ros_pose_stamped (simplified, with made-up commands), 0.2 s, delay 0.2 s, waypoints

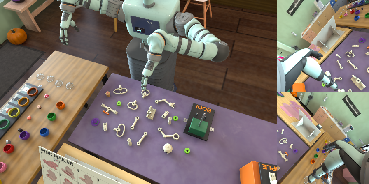R 476 -227 505, 0 0 -100, 100 0 0, 81, tips 13 -10 103, 18 89 104, 3 90 105. L 492 176 366, 0 1 -100, -100 0 0, 81, tips 13 10 103, 18 -89 104, 3 -90 105. Base. Camera 1002 418 1098, -49 -29 -82, -42 90 -7
right_pose: {position: {x: 0.4760, y: -0.2272, z: 0.5052}, orientation: {x: -0.706, y: -0.709, z: -0.001, w: 0.002}}
right_gripper: {position: 0.0806}
right_thumb: {thumb_x: 0.0127, thumb_y: -0.0104, thumb_z: 0.1033}
right_index: {index_x: 0.0178, index_y: 0.0891, index_z: 0.1042}
right_middle: {middle_x: 0.0034, middle_y: 0.0897, middle_z: 0.1053}
left_pose: {position: {x: 0.4919, y: 0.1764, z: 0.3660}, orientation: {x: -0.707, y: 0.707, z: 0.003, w: 0.001}}
left_gripper: {position: 0.0806}
left_thumb: {thumb_x: 0.0127, thumb_y: 0.0103, thumb_z: 0.1033}
left_index: {index_x: 0.0178, index_y: -0.0890, index_z: 0.1043}
left_middle: {middle_x: 0.0034, middle_y: -0.0895, middle_z: 0.1052}
base: {forward: 0.0000, left: 0.0000, turn_left: 0.000}

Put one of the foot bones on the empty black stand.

right_pose: {position: {x: 0.4754, y: -0.2193, z: 0.5061}, orientation: {x: -0.705, y: -0.709, z: 0.001, w: -0.001}}
right_thumb: {thumb_x: 0.0126, thumb_y: -0.0103, thumb_z: 0.1033}
right_index: {index_x: 0.0178, index_y: 0.0890, index_z: 0.1043}
right_middle: {middle_x: 0.0034, middle_y: 0.0896, middle_z: 0.1053}
left_pose: {position: {x: 0.4921, y: 0.1818, z: 0.3648}, orientation: {x: -0.707, y: 0.707, z: 0.000, w: -0.001}}
base: {forward: 0.0037, left: -0.0243, turn_left: 0.010}
